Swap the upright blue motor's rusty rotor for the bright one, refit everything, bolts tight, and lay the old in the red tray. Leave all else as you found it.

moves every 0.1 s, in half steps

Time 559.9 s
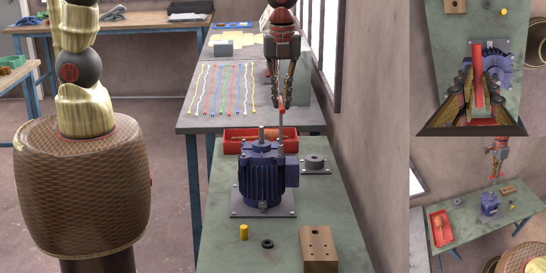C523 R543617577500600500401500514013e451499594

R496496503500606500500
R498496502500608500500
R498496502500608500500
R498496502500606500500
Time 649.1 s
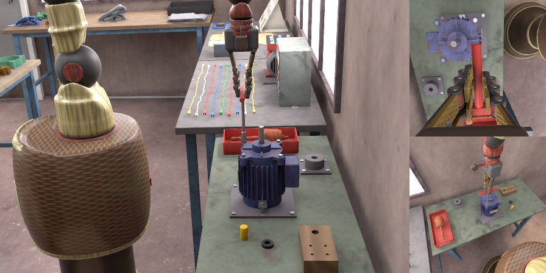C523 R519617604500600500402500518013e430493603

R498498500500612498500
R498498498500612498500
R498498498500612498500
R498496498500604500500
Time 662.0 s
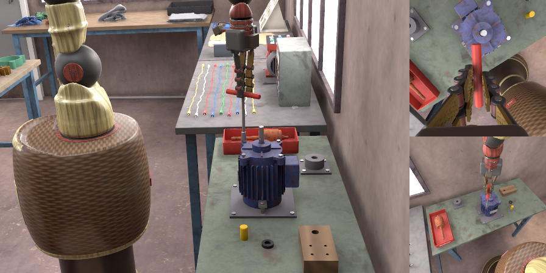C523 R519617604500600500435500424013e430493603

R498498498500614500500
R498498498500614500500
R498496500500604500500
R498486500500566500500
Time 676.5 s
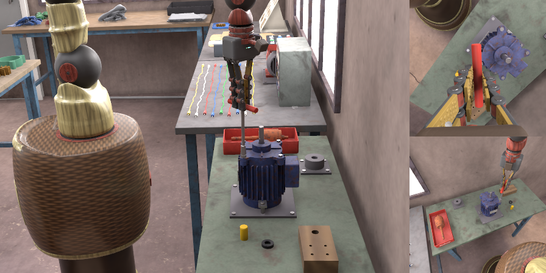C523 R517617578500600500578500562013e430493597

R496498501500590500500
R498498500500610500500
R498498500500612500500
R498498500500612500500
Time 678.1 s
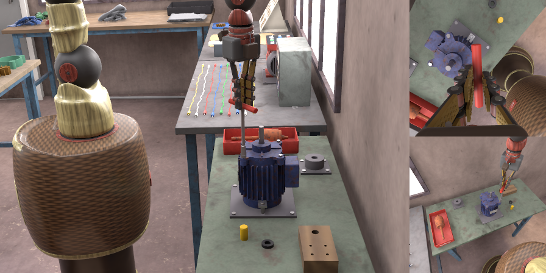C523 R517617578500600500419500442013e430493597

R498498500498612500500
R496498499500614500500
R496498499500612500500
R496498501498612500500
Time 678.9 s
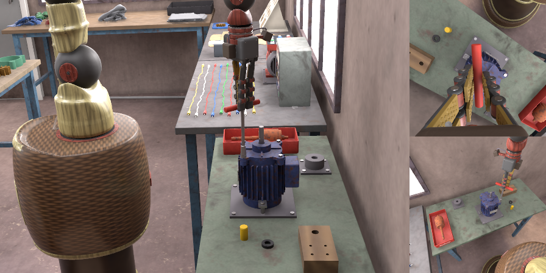C523 R517617578500600500447500585013e430493597

R498496500500606500500
R498484500500568502500
R498474500500518500500
R498476500500458500500
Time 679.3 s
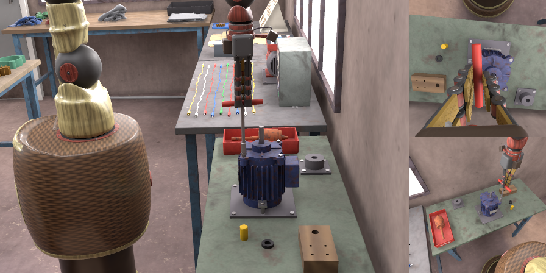C523 R517614578500600500490500599014e429492597

R498486500500412500500
R498496500500392500500
R498498500500388500500
R496498501500388500500
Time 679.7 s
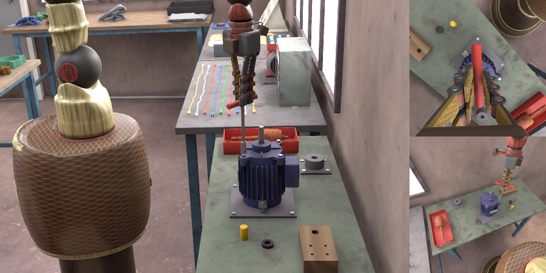C523 R517614578500600500423500564013e429492597

R496496501502388500500
R496496501502388500500
R498496500500388500500
R498496500500388498500
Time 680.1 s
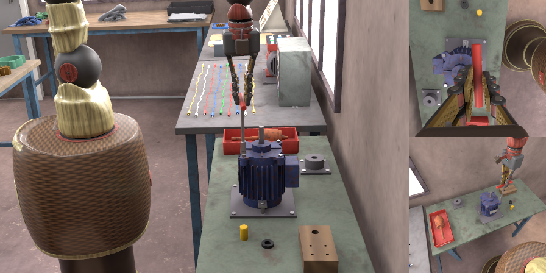C523 R517614578500600500401500487013e429492597

R498496500500388500500
R498496498500388500500
R498496498500388500500
R498496500502388500500
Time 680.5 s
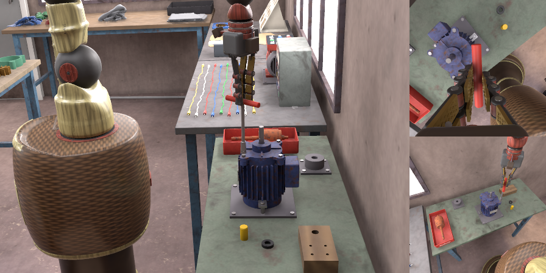C523 R517614578500600500434500425013e429492597

R498496500502388500500
R498496500500388500500
R498496500500388500500
R498496500500388500500
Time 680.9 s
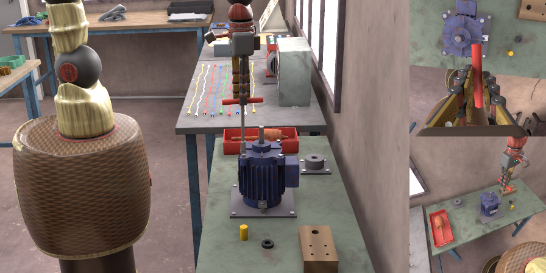C523 R517614578500600500509500400013e429492597

R498496500500388498500
R496498501500388498500
R496496501500388500500
R498496500500386500500
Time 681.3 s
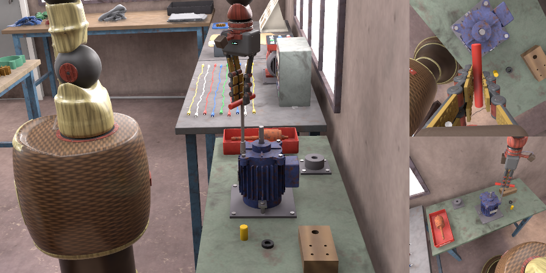C523 R517614578500600500579500439013e429492597

R500496500500386500500
R498498500502388500500
R496496501502388500500
R496496499500388498500
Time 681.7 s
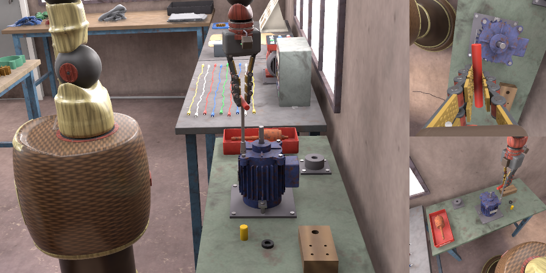C523 R517614578500600500596500527013e429492597

R498496500500396498500
R498496500500434500500
R498496500500474500500
hold
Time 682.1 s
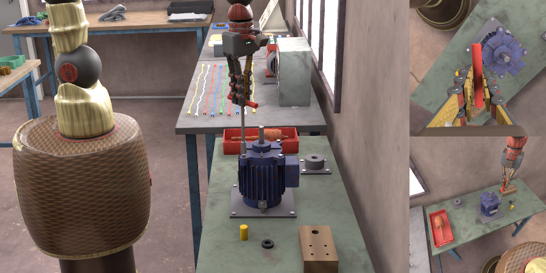C523 R517614578500600500578500562013e429492597

hold
R498500500
R498504500
R498512500
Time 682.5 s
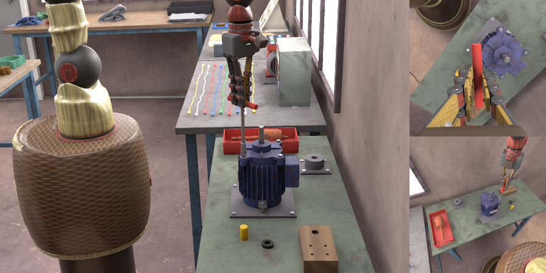C523 R517615578500600500578500562013e429492597

R498514500
R498510500
hold
R496498501
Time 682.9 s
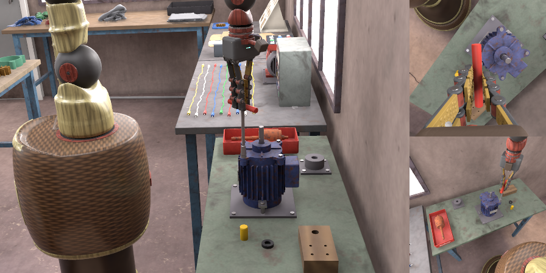C523 R517617578500600500578500562013e430493597

hold
R498498500500506500500
R498498500500544500500
R498498500500586500500
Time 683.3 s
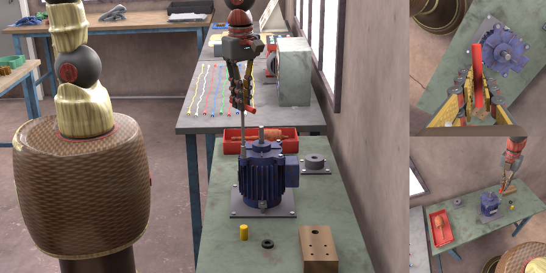C523 R517617578500600500590500544013e430493597

R498498500500608500500
R498498500500612500500
R498498500500612500500
R498498500500612500500
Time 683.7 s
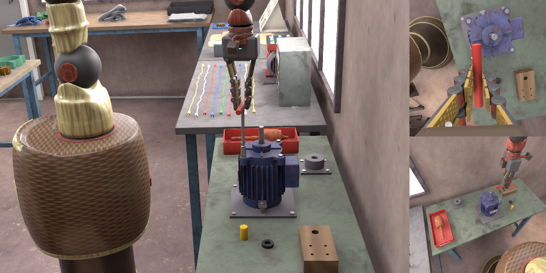C523 R517617578500600500597500475013e430493597

R498498498500614500500
R498498498500614500500
R498498500500612500500
R498498500500612500500
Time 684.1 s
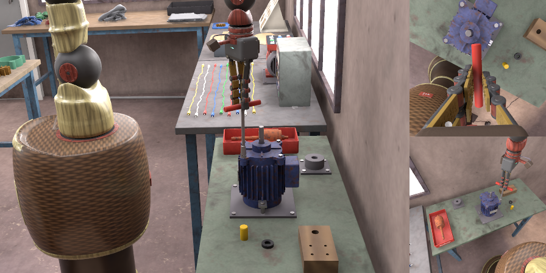C523 R517617578500600500547500412013e430493597

R498498500500612500500
R498498500500612500500
R498498500500612500500
R498498500500612500500
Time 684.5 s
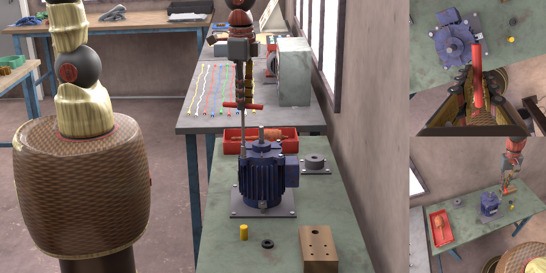C523 R517617578500600500468500405013e430493597

R496498501500612500500
R496498501500612500500
R496498501500612500500
R498498500500614500500
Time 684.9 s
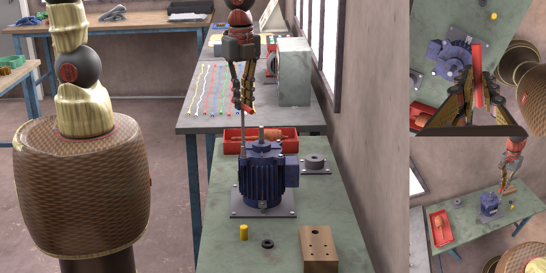C523 R517617578500600500405500469013e430493597

R498498500500614500500
R498498500500612500500
R498498500500612500500
R498498500500612500500
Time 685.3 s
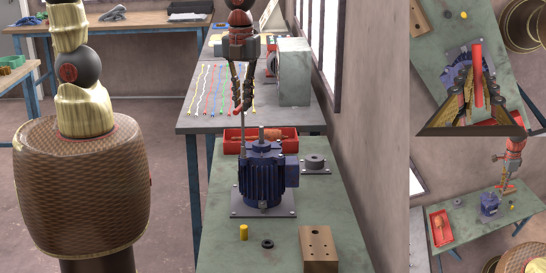C523 R517617578500600500413500549013e430493597

R498498500500612500500
R498498500500612500500
R498498500500612500500
R498496500500606500500
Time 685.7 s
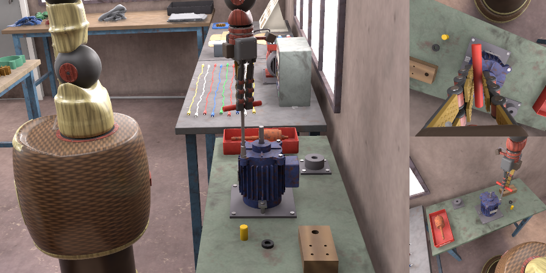C523 R517617578500600500475500597013e430493597

R498484500500568500500
R498474500500518500500
R498476500500458498500
R496486501500412498500
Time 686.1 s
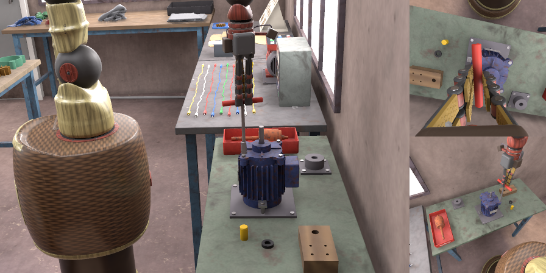C523 R517614578501600500474500596013e429492597

R496496501500392500500
R498498500500388500500
R500498500500388500500
R498496500500388500500
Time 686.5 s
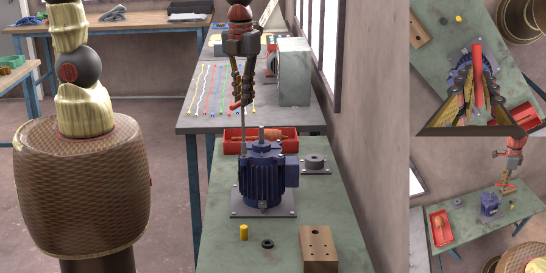C523 R517614578500600500412500547013e429492597

R496494499500388500500
R496496499502388500500
R498496500502388500500
R498496500500388500500
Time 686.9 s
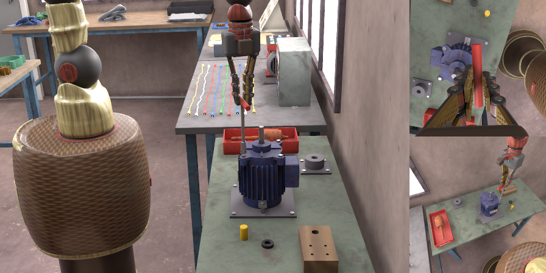C523 R517614578500600501405500468013e429492597

R498496500500388500500
R498498500500388500500
R498498500500388500500
R496496501500388500500
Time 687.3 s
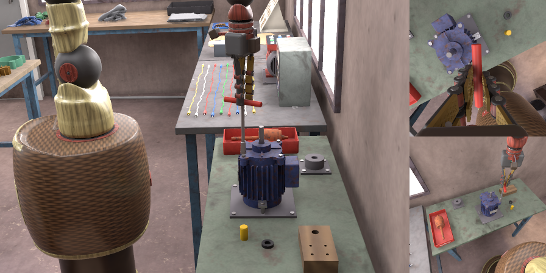C523 R517614578500600500459500409013e429492597

R496496501500388500500
R498496500500388498500
R498496500502388498500
R498496500502386500500
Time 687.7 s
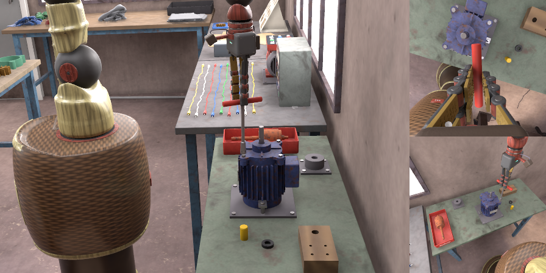C523 R517614578500600500539500408013e429492597

R498496498500386500500
R498496500500388500500
R498496500500388500500
R498496500500388498500
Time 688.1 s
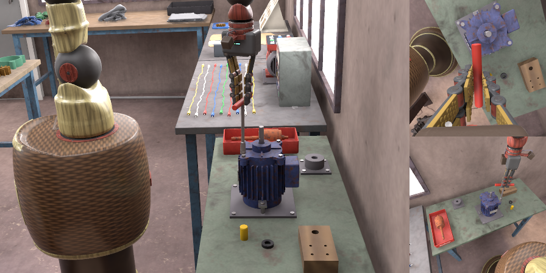C523 R517614578500600500594500466013e429492597

R498496500500388498500
R496496501500388500500
R496496501500388500500
R498498500500394500500
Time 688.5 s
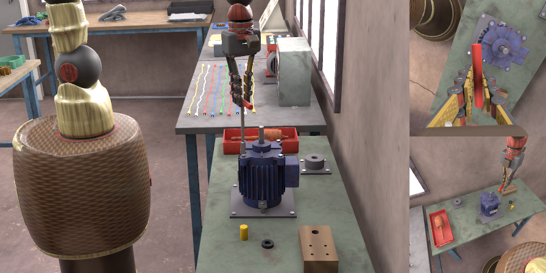C523 R517614578500600500593500536013e429492597

R498496500500432500500
R498496500
hold
hold
R498500500502500500500
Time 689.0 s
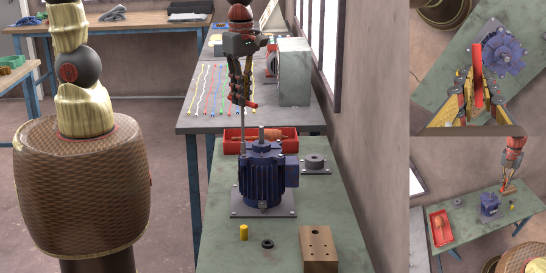C523 R517614578500600500578500562013e429492597

R498506500
R498512500
R498516500
hold
